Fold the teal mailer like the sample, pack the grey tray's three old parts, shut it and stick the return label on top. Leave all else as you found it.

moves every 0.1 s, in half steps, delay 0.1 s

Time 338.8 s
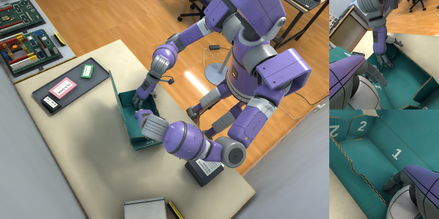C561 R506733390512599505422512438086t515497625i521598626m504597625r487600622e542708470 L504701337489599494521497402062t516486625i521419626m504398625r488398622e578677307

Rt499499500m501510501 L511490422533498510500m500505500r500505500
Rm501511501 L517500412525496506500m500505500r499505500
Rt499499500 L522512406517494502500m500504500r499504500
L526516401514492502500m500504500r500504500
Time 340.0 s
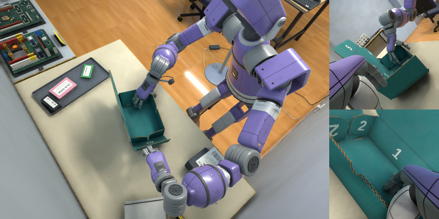C561 R506733390512599505422513438088t515495624i521598626m504597625r488599622e542708470 L512701303480595524526529408054t516486625i521419626m504415626r487415622e588675300

L498548494519498508500
Rt500501500r499498500 L498570491526498511500
L499576488528500511500
L494568515527500510500
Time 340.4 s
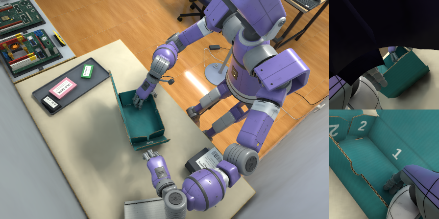C561 R506733390512599505422513438089t515494624i521598626m504598625r488599622e542708470 L512709303475591534525540412052t516486625i521419626m504419626r487419622e588679301

Rt500501501m502515500 L483552560522500506500
L475540591517502502500e510550527
L473534600518502501500e508548531
L474530589518502501500e501542532
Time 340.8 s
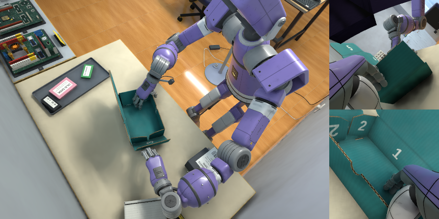C561 R506733391512599505422513438089t515494624i521598626m504598625r487599622e542708470 L510720314471582549522556420052t516486625i521419626m504419626r487419622e586687307

L479520563512502503500
Rm501515500r500497500 L484502542509502506500
Rt501502500 L489480528510502513500m499500500
L492470526504500512500
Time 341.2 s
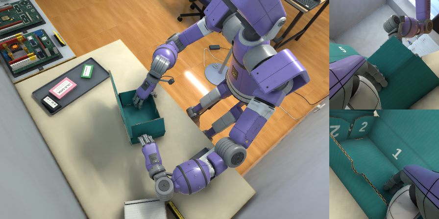C561 R506733391512599505422513438089t515495625i521598626m504598625r488599622e542708470 L506723329469576558520564426051t516486625i521420626m504420626r487419622e586694313

Rm501516500r499498500 L490470533495500506500
Rm502516500 L486476538488498501500
Rm502517500r499499500 L484484542486498498500i500492501
Rt499499500 L484494539482496493500i500493500
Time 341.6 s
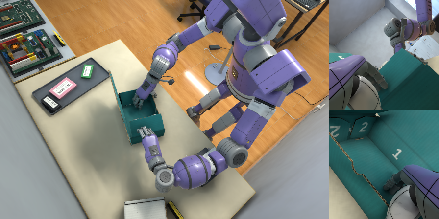C561 R506733390512599505422513438087t516496625i521598626m504598625r488598621e542708470 L504716335465575556516564425050t516486625i521423625m504420626r487419622e589696313

L483502538477496490500
Rm502517499 L484506529472494489500
L488508521466494488500
L497512512465492486500i501500500
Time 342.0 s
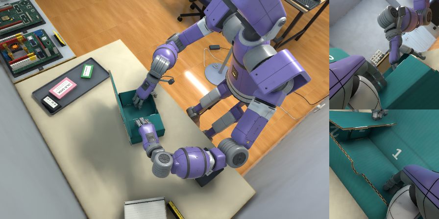C561 R506733391512599505422513438088t515495625i521598626m504598626r488599621e542708470 L502716343468585542522549416053t516486625i521417625m504420626r487419622e589696312

L501512512465492486500i501501500
L503512510471490484500i501502500
Rm502518499r498499501 L500510507480482480500
L501510504488474477500i500503500
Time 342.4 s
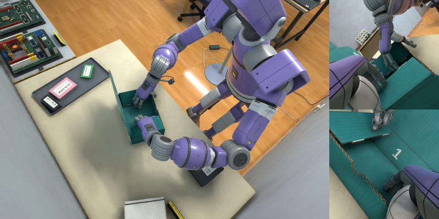C561 R506733391512599505422512438088t515495625i521598626m504598625r488599621e542708470 L502718345476595517531525408053t515487625i521417625m503420626r487419622e589693310

Rt500500499 L501510504490470477500t499500500m501500500
Rm502518498 L500510503489470478500
L500508503488472477500
Rr500499500 L501508504488472477500
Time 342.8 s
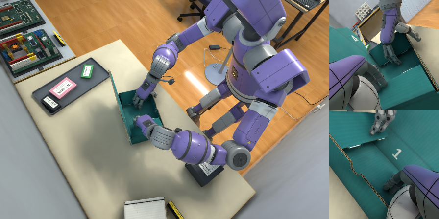C561 R506733391512599505422512438088t515495624i521598626m504598625r487599622e542708470 L504720345489599505552510415053t514487625i521419625m504419625r487419622e588691309

L502510503488472477500t501499499
L507510502486472478500
L510510503483472478500
Rt500500501 L511510502482474476500
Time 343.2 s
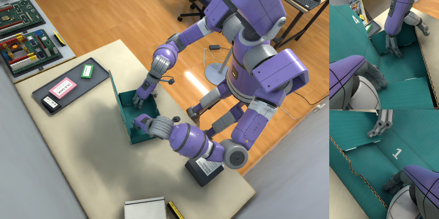C561 R506733391512599505422513438089t515495624i521598626m504599625r487599622e542708470 L506721346506600495569492428053t514487624i521420625m504419625r487418622e585689309

L513508500482476476500t502499500
L513506498484476475500r500502499
L512502496484478472500t502499501r500503499
L512500496484478469500
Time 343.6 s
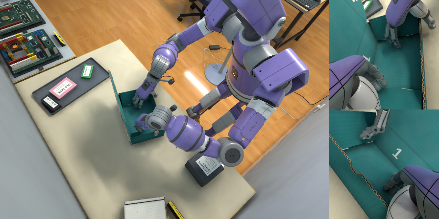C561 R506733391512599505422513438090t515494624i521598626m504599625r487599622e542708470 L510722346524596485578471444052t515487624i521420625m504420625r487416622e581687311

Rt500502500 L512496496484480469500t501499501r500507500
L512496496487476472500r500510500
Rm501517499 L508496497491472482500r499513500
Rr500498500 L505498496493468490500t499500500r499515500
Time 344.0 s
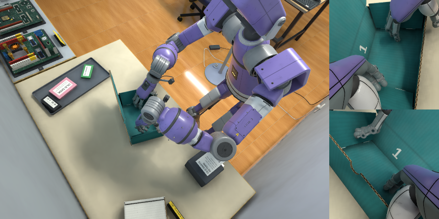C561 R506733391512599505422513438089t515495624i521598626m505599625r487599622e542708470 L513720347545587480577451460052t516486625i521420625m504420625r489410621e573684315

L499498496494462499500r498516499e502498496
L498500494497468502500r498517499
Rm500517500 Lr498517499
Rr499498500 Lr498516498
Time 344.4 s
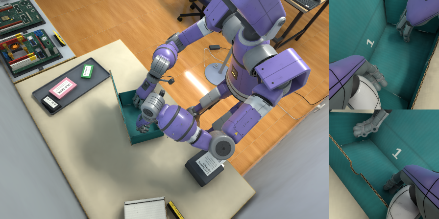C561 R506733391512599505422513438088t515495624i521598626m505599625r488599621e542708470 L513719348550586489583449479051t515486625i521420625m504420625r489415622e573684316

hold
Rm500517499 Lr497515498
L502506489497498500500r497515498
Rt499500501 L502510489497504500500r497516498
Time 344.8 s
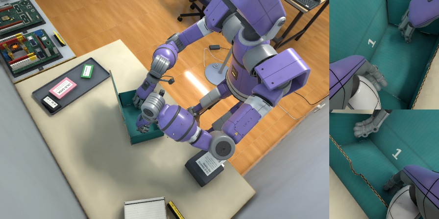C561 R506733391512599505423512438088t515495624i521598626m504598625r488599621e542708470 L513719348550586489583449480052t515486625i521420625m504420625r489417622e573684316

L500518487499500498500
L499526488499490498500
Rt500503500 L500534490499484498500
R498524501 L502542489498486497500r498508499
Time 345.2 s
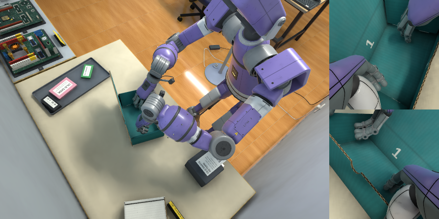C561 R506733391512599505423512438092t515493625i521598626m504603625r488599621e543708470 L513720348549586489584450480054t514488625i521420625m504420625r488425621e573685316

Rm500510500r499499501 L504548489499490496500t502494500i500502500m500501500r499501501
Rt500501500m499507501 L507552490t502486500i500504500m500502500r500497501
Rt500499500m499504501 L510548490501496502500
Rm499500501
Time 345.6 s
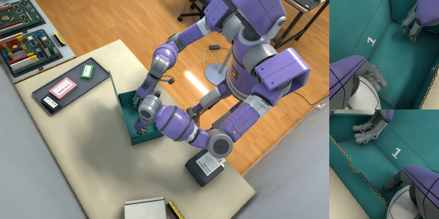C561 R506733390512599504423512438092t515496625i521598626m505609624r488599622e543708470 L511724349553585492583447486064t515500624i521421625m504420625r487428621e572685318

Rm499497502 Lr500498501
Rm499495502 L510536490
Rm499493502
R497516502513500488500m499491503 L507530492
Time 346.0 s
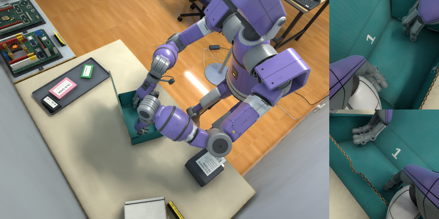C561 R506733390511599504423512438094t515495625i521598626m504609624r487598622e543708470 L512725348555583492582445488065t517503624i521423625m504421625r487425622e571686319

R493506500527496482500m499489503r499500499 L502524496
R489496498536492481500m499487503 L499522498
R487490500537492480500t500501500m499486503
R484490512530498483500m499486502r499501500
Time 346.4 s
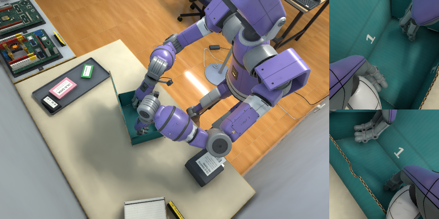C561 R505731390516597517426523437094t515494624i521598626m505607625r487598621e537705464 L512725349555583492582445488066t517503624i521423625m504421625r487425622e571686319

R480492527517506490500m499491501
R481494534506510495500t499502500m500499499
R484500532t499502500m500504499r499499500
R485502524t499502500m501505499
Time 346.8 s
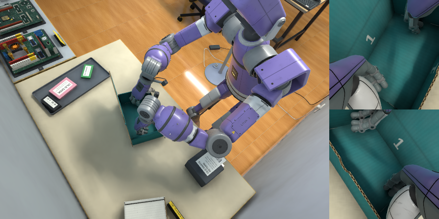C561 R503729395524593529427537442086t516494624i521598626m503593627r489601621e533702461 L511725349554584492583445488066t517504624i521423625m504421625r487425622e571686319

R489502516m500504499r497496501
hold
R497502500500500500500r496494502 L497502500500500500500
Rt498501500r495493502
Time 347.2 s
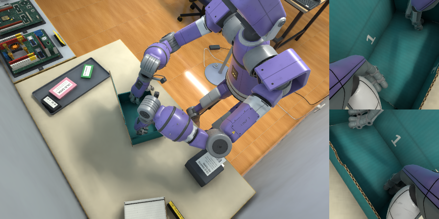C561 R502729397524593529428537441088t516496624i521598626m505598625r492603620e533701463 L511725349554584492583446488066t517504624i521423625m504421625r487425622e571686319

Rr495493502
Rr495493501
Rr494493501
hold
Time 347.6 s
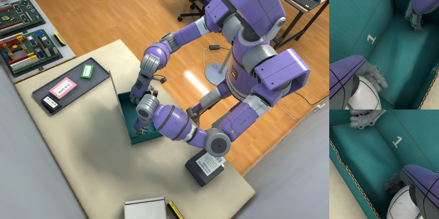C561 R502729396524593529429537440088t515495624i521598626m504598625r489601622e533701462 L511724349555583492582444489060t516497624i521423625m504421625r487424622e570685319

Rt500501501
Rr496493501
R492500506501506504500t500502501 L503516498503502508500
R489500508500508507500 L508524497506504511500
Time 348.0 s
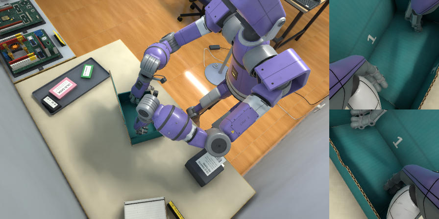C561 R502729396524593528429537440090t514493624i521598626m504598625r487600622e533701462 L511723349555583492582444489060t516497624i521423625m504421625r487424622e570685319

R489500508502508509500t500505501 L510528497506504511500
R489502508r496493501
R493496498502502503500t500506501
R501488482501498502500
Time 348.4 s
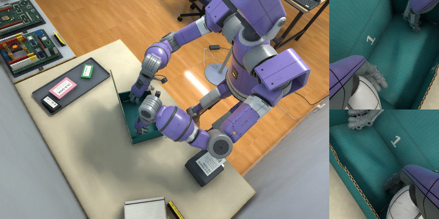C561 R502729397521594528426534441091t515493624i521598626m504598625r488600622e534701463 L511724349552585493584448487063t516500624i521423625m504421625r487425622e572686318

R503464478501496502500t500506501
R500438487501496502500r498494500e467464490
R482448496503500498500t500503501r498497500e456448498 Lt503480500
R477476500505504496500r499499500e470464500
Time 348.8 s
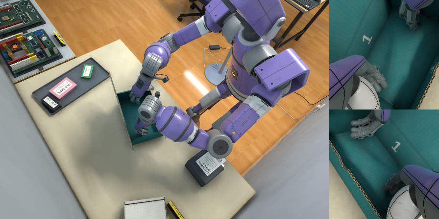C561 R502722394520594529429534439086t515498625i521598626m504598625r485595622e530698460 L512724348553585492584447487064t510502624i521423625m504421625r487425622e572686318

Rt499500500r499500500
R501502502498500501500r499500500 L497502500500500500500
Rr499501500
Rt500499500
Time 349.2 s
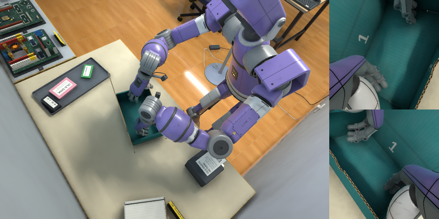C561 R501719393521593531429536439086t515497625i521598626m504598625r486596622e527694460 L512724348554584492583445487061t511498624i521423625m504421625r487425622e571686318

Rt500498500r500501499
Rr500501499
Rt500499500r500501499
Rr500501500
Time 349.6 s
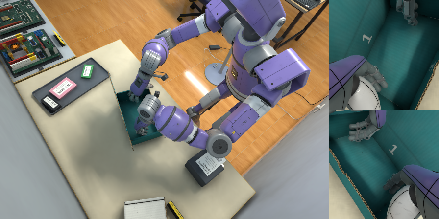C561 R501719393521593530429536439088t515496625i521598626m504598625r487597621e527694460 L511723348554584492583446488058t514496624i521423625m504421625r487425622e571685318

Rr499501500
R503498500498500501500 L503518500504502505500
R504494502497500502500r499501500 L507526500504502509500
R480500500503504498500e485478504 L507526500504500509500
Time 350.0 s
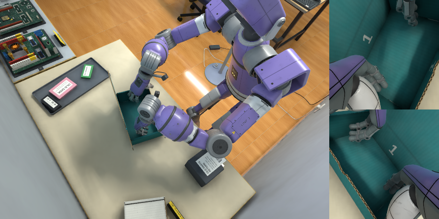C561 R501719393521593530429535439088t515495625i521598626m504598625r487599621e527694460 L511723348553584492583446487059t513496624i521423625m504421625r487425622e571685318

R446510498511508492500r499500501 L509526498
R445510496510508493500
R470506500505506496500
Rt500500499r496500500
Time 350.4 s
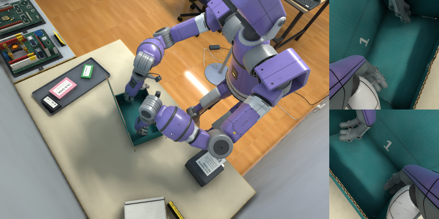C561 R495720392525591533430540442088t515495625i521598626m504598625r491600622e524690458 L511724348552585493584447487061t513498624i521423625m504421625r487425622e572686318

L507526500503502508500
Rr495499500
R488500507501504502500r494499500
R470504497501496502500r493499500
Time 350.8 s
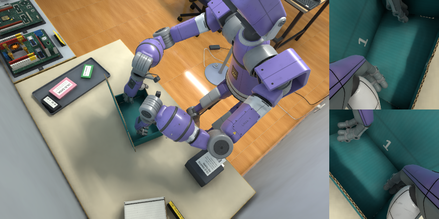C561 R495720392525591533430541442088t515495624i521598626m504598625r492600622e524690457 L512724349552585492584447487061t513499624i521423625m504421625r487425622e572686318

R450510487501488502500
R454516489r492499500
R474524495501506502500r492500500
R486528501502514503500t500500501r490500500
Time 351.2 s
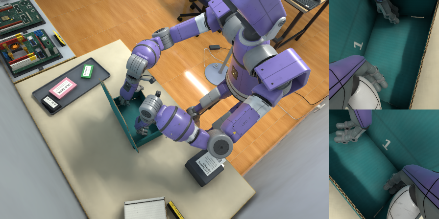C561 R490722390523591535435541436089t515495624i521598626m504598625r491598622e522688454 L512724349552585493584447487062t517499624i521423625m504421625r487425622e572686318

R488530504r491501500
R488530504501510502500t501502501r490502500 Lt498482500i500501500r500495500
R489528506t501504501r490502500 Lt497482500m500501500
R490526507503508500500r489504500 Li500502500r500499500
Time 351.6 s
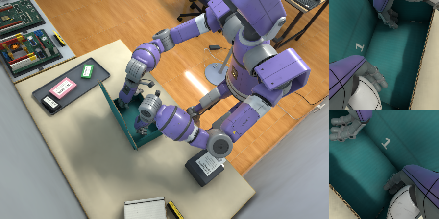C561 R489726389524591534432540438093t514490623i521598626m504598625r490596622e524689453 L511723349552585493584447487060t519497624i521424625m504421625r487424622e572686318

Rt502509502 Lt497484500i499500500r500504500
Rt502511503r490503500 Li500499500
Rt502513503 Li500499500
Rt503514503
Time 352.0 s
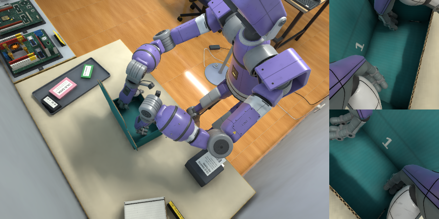C561 R489728388523591533432540438095t514488623i521598626m504598625r488598621e524690453 L511723349552585493584447487059t519497624i521424625m504422625r487424622e572686318

R496506501t503516503
R503496488t503516503r490503500
R509482478t504515503
R512470476t503512502
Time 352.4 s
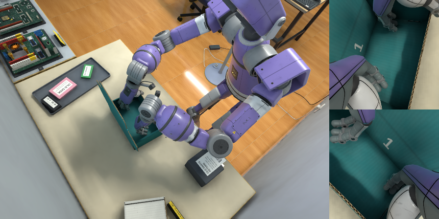C561 R490727387524591534432541439087t514496624i521598626m504598625r482602621e524690452 L511723349552585493584447487060t518498624i521424625m504422625r487425622e572686318

R510464480t503509502r498498500
R506464488t502506501r501497500
R495476494500494500500t502503501r502497501
R483490498500482500500t501501500r502496501
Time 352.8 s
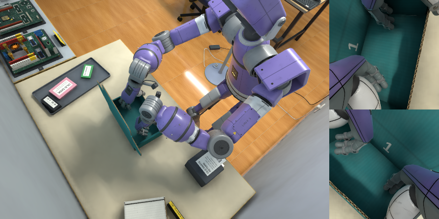C561 R492719384524591534431541440081t517502626i521598626m504598625r480602621e523688449 L512724349552585493584447487063t514501624i521424625m504422625r487425622e572686318

R476500501502474499500t499500500r502497501 Lt501480500
R476502501503472500500t497499500r502497500
R477502502501472502500t496498500r502498500
R477502502500472500500t496498499
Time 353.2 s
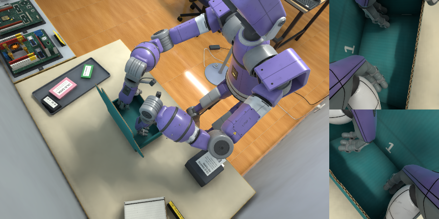C561 R489719384517591538443541429084t518499626i521598626m504598625r485598622e521685448 L512724349552585493584447487063t514501624i521424625m504422625r487425622e573686318

R481502502500480500500t496499499r501499500
Rt497499499
Rt497499499
Rr499500500
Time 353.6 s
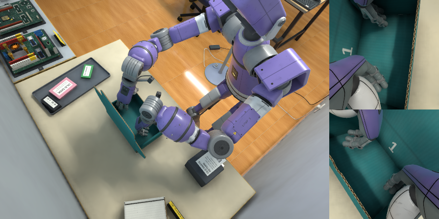C561 R486719384513591540452541422088t515496624i521598626m504598625r487598622e520684449 L512724349552585493584447487063t514502624i521424625m504422625r487425622e573686318

Rr499501500
R496502501
Rr499501500
Rt499500501
Rt500499501r499501500
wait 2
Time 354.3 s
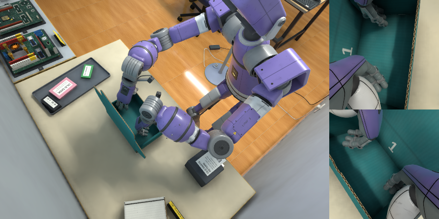C561 R486719385513591540452541422090t514494624i521598626m504598625r488599622e520684449 L512724349552585493584447487063t514502624i521424625m504422625r487425622e573686318

Rt501502500
Rr498501499
Rt501503500
hold
hold
Rr498501500
hold
hold
Rt501500500
hold
Rr498500501
Rt500499500
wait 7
Rr498500499
hold
hold
hold
Rr499500500
hold
hold
hold
Rr499500501
hold
hold
hold
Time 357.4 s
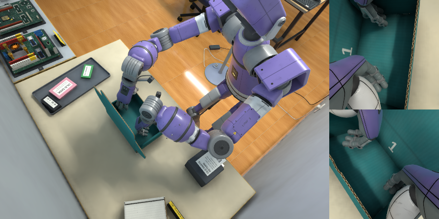C561 R486719385513591540452541422089t515495624i521598626m504598625r488599622e520684449 L512724349552585493584447487063t514502624i521424625m504422625r487425622e573686318

hold
hold
hold
Rr498500500
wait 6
Rr498500499
hold
hold
hold
hold
Rr499501501
hold
hold
hold
hold
Rr498500500
hold
hold
hold
Rr499500500 L498522501
L495522504
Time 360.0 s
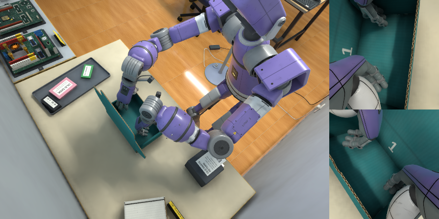C561 R486719385512591540452541422089t515495624i521598626m504598625r487599622e520684449 L512724349552585493584447487063t514502624i521424625m504422625r487425622e573686318

L493520508
Rr499499499 L492520509
L492520509
L493520508
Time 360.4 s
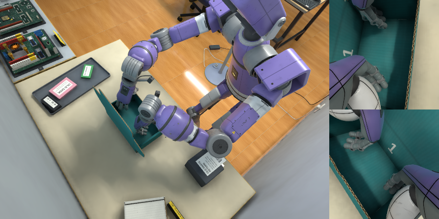C561 R486719385513591540452541422089t515495624i521598626m504598625r487600621e520684449 L511724350552585493584447487065t513503624i521424625m504422625r487425622e571686319

L497520502r500494500
Rr499499501 Lt502477500i500501500m500500499
Lt502475500
Lt502474500i500502500m500501500
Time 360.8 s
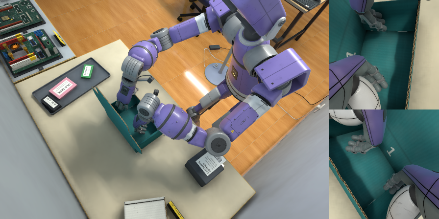C561 R486719385512591540452541422089t515495624i521598626m504598625r488599621e520684449 L510724351552585492584447487065t514503624i521424625m504423625r487420622e570686320

Lt502473499i500502499m500501500
Lt502471499i500502499
Lt502470499i500502500
Lt502469499i500502500m500501500
Lt502468499i500502500
Lt502467498i500502499m500502499
Rr498498501 Lt502466498i500502500
Lt502465498i500502500
